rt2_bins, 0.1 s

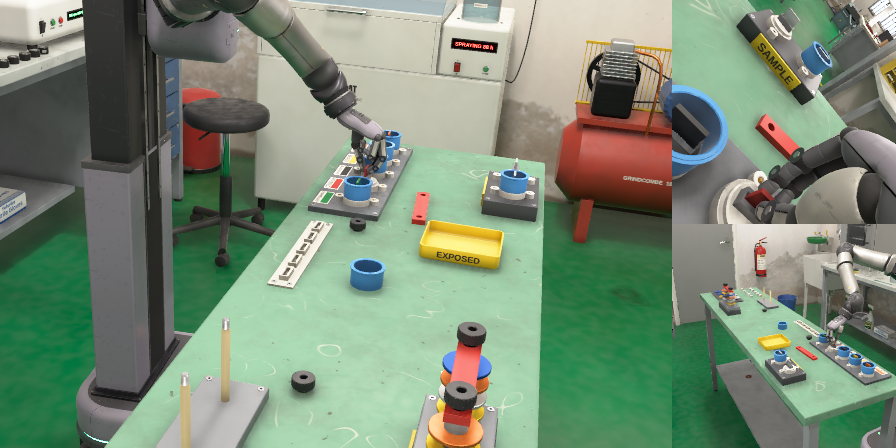R 440 -179 56, 3 -1 -100, 99 -16 3, 1, tips 13 33 104, 20 46 105, 5 47 105, -8 36 47. Base. Camera 579 -1645 576, -12 91 -40, 99 16 6

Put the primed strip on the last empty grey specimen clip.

0 128 128 128 128 128 128 237 128 126 128 128 129 128 128 130 128 128 128 128 128 128 128
